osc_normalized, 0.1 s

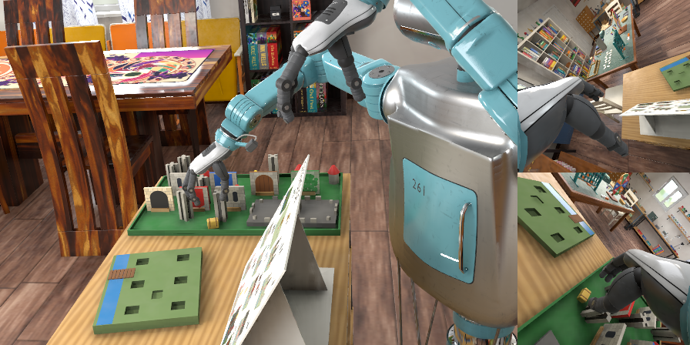R 409 -488 88, 0 0 -100, 96 -29 0, 47, tips 15 16 124, 21 77 125, 4 79 125. L 433 99 475, 0 0 -100, -100 0 0, 96, tips 15 12 123, 21 -106 124, 4 -106 125. Base. Camera 859 812 734, -38 -84 -40, -89 44 -8

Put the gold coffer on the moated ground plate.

[-0.001, -0.002, -0.090, 0.000, 0.000, 0.000, 0.16, 0.000, 0.035, -0.001, 0.000, -0.023, -0.001, 0.000, -0.006, -0.001, 0.000, 0.000, 0.000, 0.000, 0.000, 0.000, -1.00, 0.000, 0.000, 0.000, 0.000, 0.000, 0.000, 0.000, 0.000, 0.000, 0.000, 0.000, 0.000]
